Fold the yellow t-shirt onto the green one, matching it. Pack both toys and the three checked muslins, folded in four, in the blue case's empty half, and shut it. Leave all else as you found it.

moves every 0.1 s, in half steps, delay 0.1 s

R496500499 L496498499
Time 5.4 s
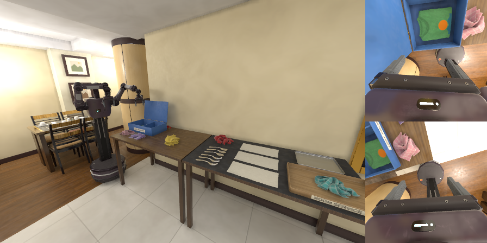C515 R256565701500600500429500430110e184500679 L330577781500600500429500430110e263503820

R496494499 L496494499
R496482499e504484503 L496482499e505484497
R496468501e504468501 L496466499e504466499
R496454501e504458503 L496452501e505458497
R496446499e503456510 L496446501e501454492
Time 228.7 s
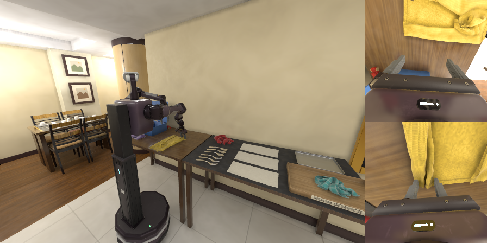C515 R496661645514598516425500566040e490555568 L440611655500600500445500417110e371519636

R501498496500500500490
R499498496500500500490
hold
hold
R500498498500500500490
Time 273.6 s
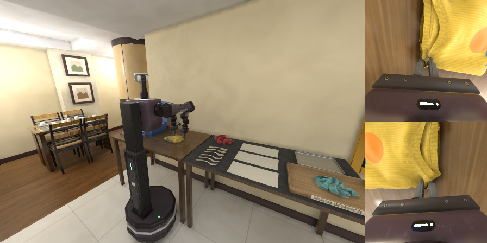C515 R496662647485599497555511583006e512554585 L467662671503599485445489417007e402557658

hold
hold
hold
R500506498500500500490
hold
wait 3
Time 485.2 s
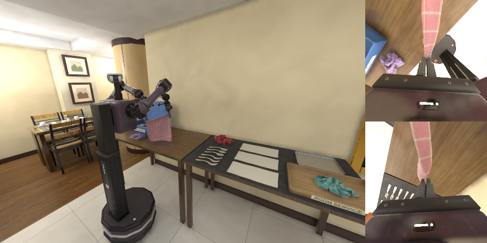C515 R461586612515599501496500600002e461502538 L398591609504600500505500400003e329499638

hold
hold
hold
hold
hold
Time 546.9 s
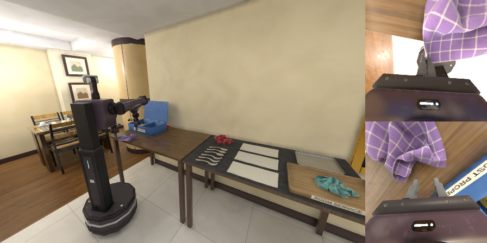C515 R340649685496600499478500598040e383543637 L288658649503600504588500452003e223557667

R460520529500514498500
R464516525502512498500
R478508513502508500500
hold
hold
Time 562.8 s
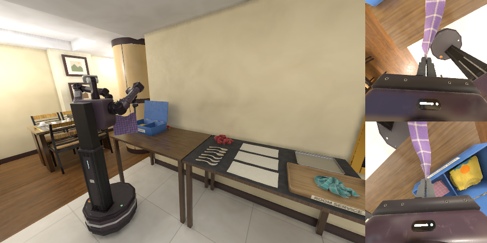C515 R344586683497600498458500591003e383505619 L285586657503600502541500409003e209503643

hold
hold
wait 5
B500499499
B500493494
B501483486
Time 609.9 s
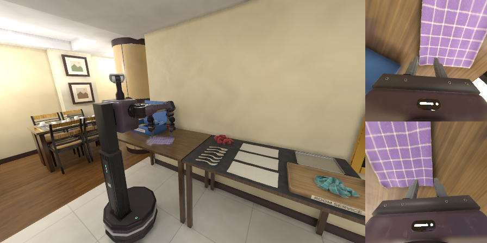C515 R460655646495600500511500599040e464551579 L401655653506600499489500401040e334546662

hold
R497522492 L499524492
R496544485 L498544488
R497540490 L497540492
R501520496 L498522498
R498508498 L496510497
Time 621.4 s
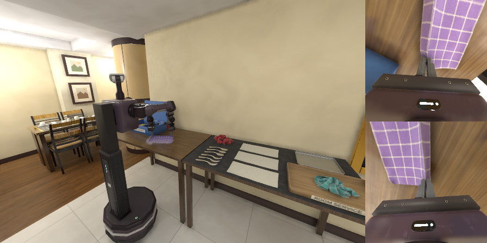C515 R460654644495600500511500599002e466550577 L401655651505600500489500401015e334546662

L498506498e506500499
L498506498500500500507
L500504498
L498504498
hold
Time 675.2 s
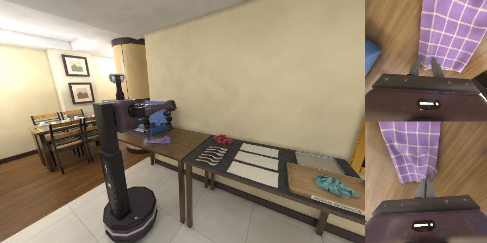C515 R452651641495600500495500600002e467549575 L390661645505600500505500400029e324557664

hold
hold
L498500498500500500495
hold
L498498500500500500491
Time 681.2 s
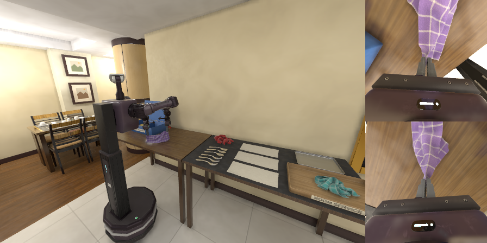C515 R449633632495600500495500600002e473539565 L390648638505600500505500400004e327544664

R492506497 L497542524
R492506497 L497542524
R490506497 L497538522500500500514
L498522514
hold
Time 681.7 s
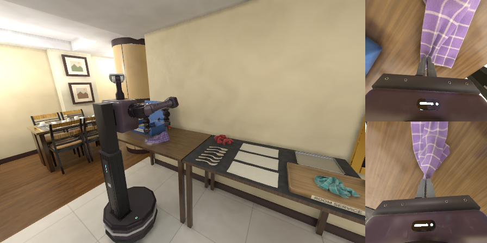C515 R446635631495600500495500600002e473540566 L390660644505600500505500400004e327550664

L500498500
L500498498
hold
L498500498500500500518
hold
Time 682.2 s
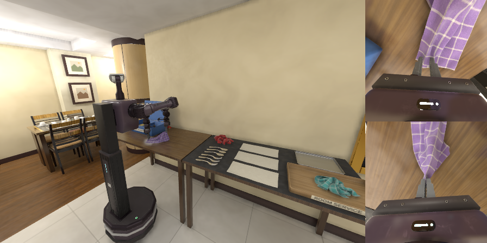C515 R447635631495600500495500600002e473540566 L390660645505600500505500400025e327550664

hold
hold
L500494498
R501498494 L499472496
R503498490 L497448494500500500504e490466501
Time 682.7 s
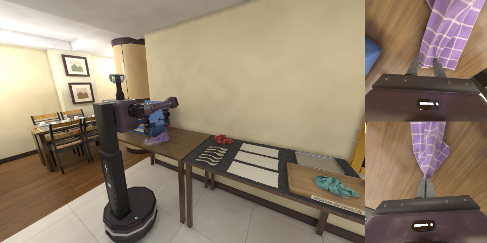C515 R447635631495600500494500600002e473540565 L390657644505600500505500400036e326549664

R506498487 L495438491
R509500481 L497442492
R519508462 L497464492
R530518444 L499482492
R537522434 L501490490
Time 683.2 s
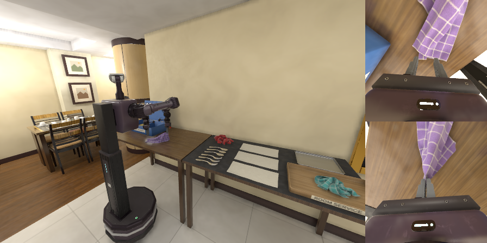C515 R451637623495600500495500600002e477541558 L389646643505600500505500400040e324542664

R537522432 L499492490
R535520434 L499492492
R535522434 L499492494
R533532432e514510443
R532544430e512510443 L498498498
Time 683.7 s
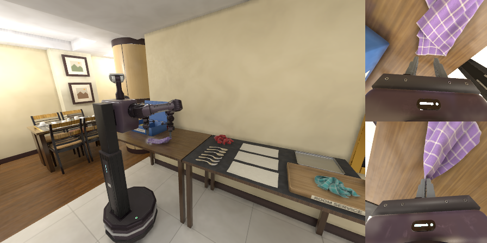C515 R462645604495600500494500600002e483544540 L390644641505600500505500400040e324542664

R532548428
R529544433 L498500498
R516526460
R504508486
R498498500
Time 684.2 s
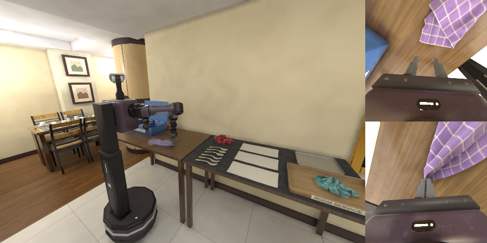C515 R468654591495600500495500600002e484548528 L390644640505600500505500400040e324542664

hold
hold
hold
R498498500 L498498500
R498498502
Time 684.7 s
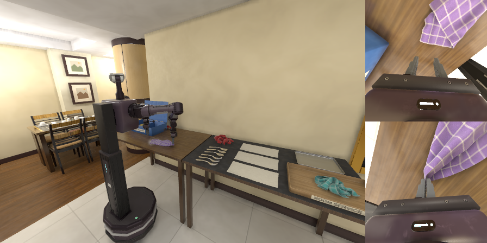C515 R468654591495600500494500600002e484548528 L390644641505600500505500400040e324542664

hold
hold
R498498500
hold
R498508500 L504506501
R498524500 L518520500
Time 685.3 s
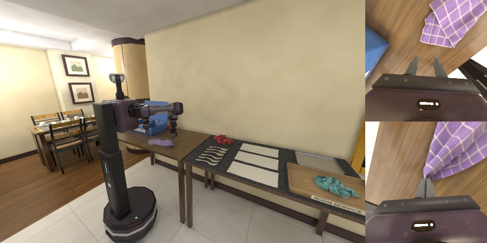C515 R467654592495600500495500600002e484548529 L390644641505600500505500400040e325542664

R498528498500500500516 L524526501
R498514498 L518520500
R498500500500500500534 L510512499
L506510499
R497474504 L510512499
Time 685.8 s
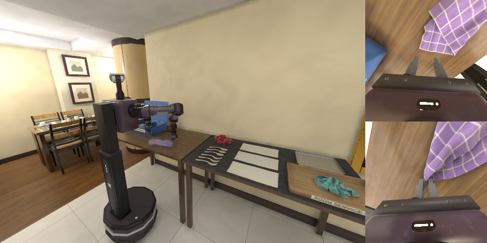C515 R468658592495600500494500600026e484549530 L395650641505600500505500400040e330545663

R496436514 L516516500
R489434533500494500500 L516516500
R475470553500480500500 L508510499500504498500
R466498570500470500500e485490593 L504506501500506498500
R461506575500466500500 L502506502500506500500e510496497
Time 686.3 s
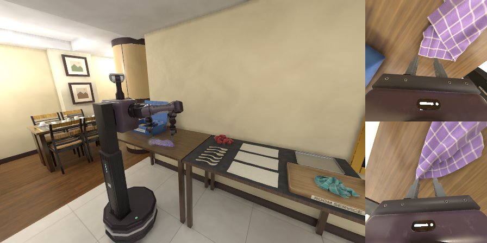C515 R463648603495600499481500598036e483545540 L399653641505600500503500400040e334548662

R464504574500466500500 L504504501500506500500
R464504572500466500500 L505502497500508500500
R464506570500468500500 L503504494500508500500
R464506572500468500500 L502504498500506498500
R464504574502466498500 L502504498500506500500
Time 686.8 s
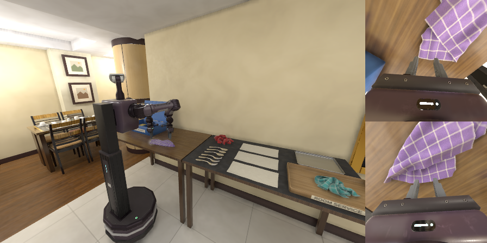C515 R454650624495600497451501587036e475545563 L401655641505600500496500400040e336548662

R462504574502466498500 L504504499500506500500
R473504553500476500500 L502502498500506500500
R487500522500490500500 L500500498
R498498502502498500500
hold
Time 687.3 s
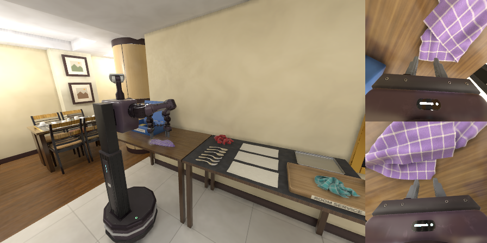C515 R449651636496600496436500577036e467546575 L401656641505600499492500400040e337548661

hold
hold
hold
L498500500
hold
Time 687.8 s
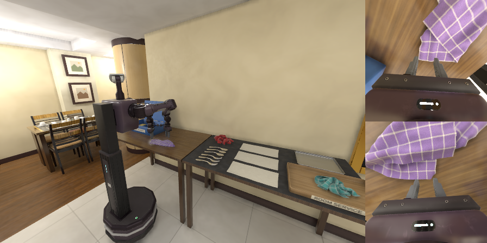C515 R449651636496600497436500577036e468546574 L401656641505600499492500400040e337548661

R498498498
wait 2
R499532496 L498520498
R499562496 L499538496
R501552496 L499532496
R500526498 L500516500
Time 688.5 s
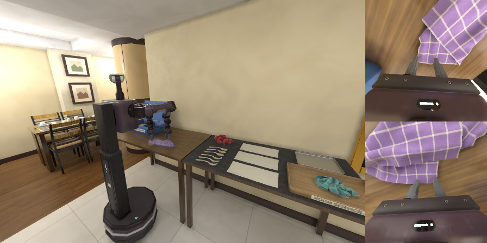C515 R449661635496600496436500577036e467552576 L401662641505600499492499400040e339552661

R498514498 L498510498
R497512495 L498508498
R498506498
hold
hold
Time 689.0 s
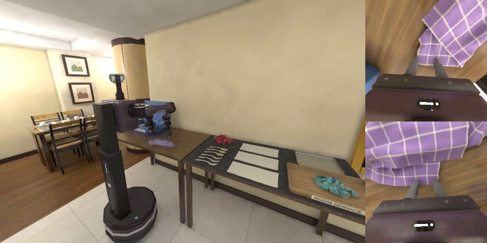C515 R449663635496600497436500577036e466553576 L402663641505600499492500400040e339553661

R498502498500500500494 L498504498500500500493
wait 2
L498504498500500500504
R500502498
hold
R500502498500500500497 L498504498500500500497
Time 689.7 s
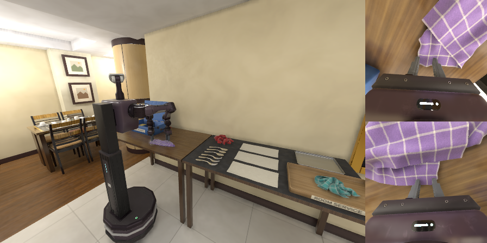C515 R449663635496600497436500577030e466553576 L402663641505600500492500400034e339553661

hold
L498504498500500500496
hold
hold
hold
R500502498498500500495 L498504500500500500495
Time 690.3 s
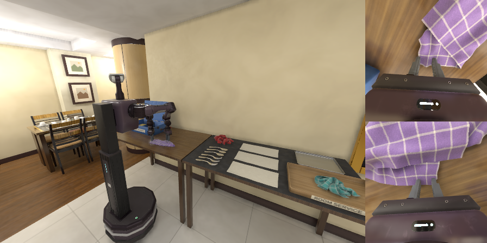C515 R449663635496600497436500577028e466553576 L402663641505600500492500400030e339553661

hold
hold
hold
hold
hold
R499502496500500500497 L496504499500500500495
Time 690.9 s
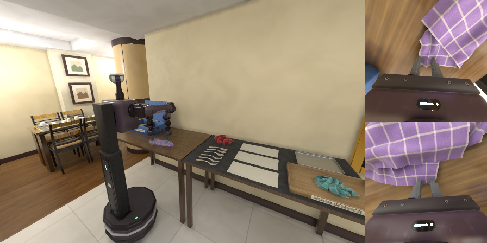C515 R449663636496600496436500577023e466553577 L402663641505600499492500400025e339553661

hold
hold
hold
hold
hold
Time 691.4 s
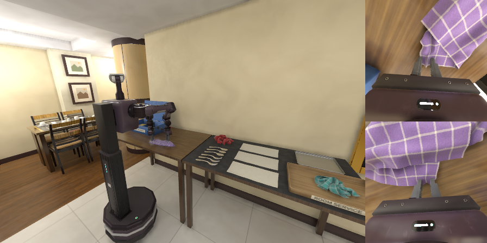C515 R449663636496600497436500577020e466553576 L402663641505600499492500400020e339553661

R501502496500500500495 L498504498500500500496
hold
hold
hold
hold
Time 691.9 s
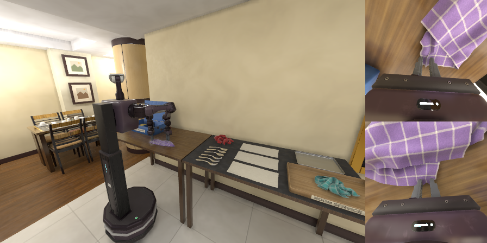C515 R449663635496600497436500576015e466553576 L402663641505600499492500400017e339553661

hold
R498502498500500500497 L496504497500500500495
hold
hold
hold
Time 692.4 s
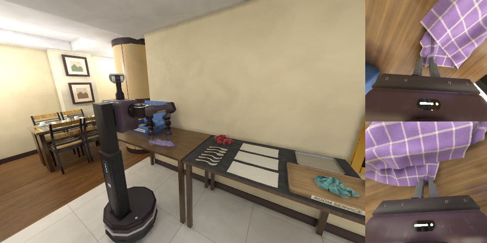C515 R449663635496600497436500577012e466553576 L402663641505600499492500400012e339553661

L498504500
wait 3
R500502498500500500494 L498504500500500500494
R498502498500500500494 L498504500500500500494
R498502498500500500494 L498504500500500500494
hold
hold
R500502498498500500495
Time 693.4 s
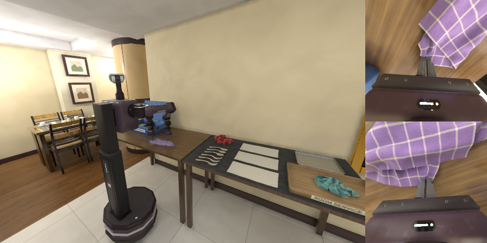C515 R449663635496600497436500576003e466553576 L402663641505600499492500400003e339553661

hold
hold
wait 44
R498492498 L496492499
R498480498 L496482499
R500472498e502480500 L498474498
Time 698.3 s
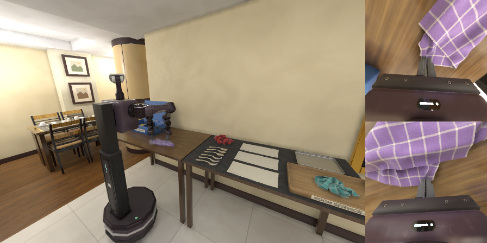C515 R449662635496600496435500576002e466552576 L401662641505600499492500400003e338552661

R499472496 L499472496e502480498
R499472496 L498472498
R498474498 L500474498
R498486500 L498486500
hold
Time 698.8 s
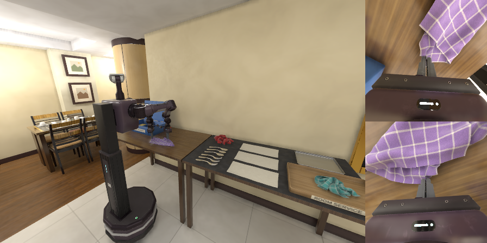C515 R449655635496600496436500576002e467548575 L401655641505600499492500400003e337547661

hold
hold
hold
hold
L499498496
R501500496
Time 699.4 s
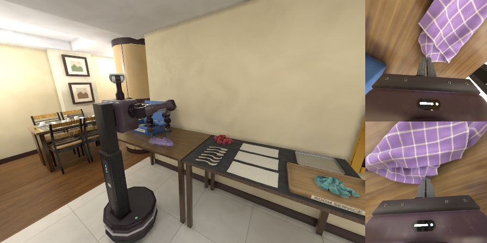C515 R449655635496600496436500576002e467548575 L401655641505600499492500400003e337547661

L500500498
L500500498
R498498498
hold
R499490496500508500500 L496492497
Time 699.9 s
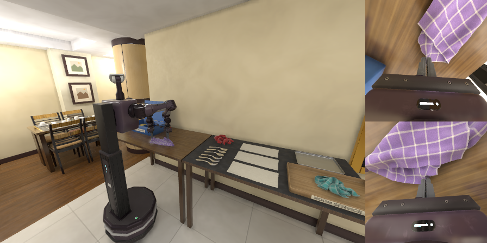C515 R449655635496600496436500576002e467548575 L402655641505600499492500400003e338548661

R501478492502522500500 L492478497500504500500
R501468490502530500500 L488468498500506500500
R502466488500530500500 L486466498502504500500
R502468488500530500500 L488468498502504500500
R504468488500532500500 L490468497500506500500
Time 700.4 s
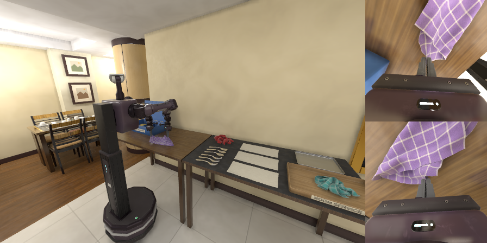C515 R449648633495600498457499590002e471545570 L399648640505600500488500401003e334543662

R503468490500532500500 L488468498500506500500
R502468488498530500500 L486468498500506500500
R502466488498530500500 L488468496500506500500
R501466490500532500500 L488468496500504500500e486478500
R502468488500532500500 L488466498500504500500e490476497
